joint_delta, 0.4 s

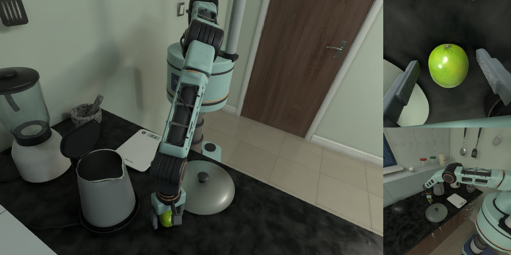R joints -29 87 -14 48 20 47 132, 676 277 18, 0 0 -100, 88 -47 0, 77. Torso joints 376. Camera 991 485 662, -72 -36 -60, -50 86 8

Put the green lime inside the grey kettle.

R501501500501500498499460
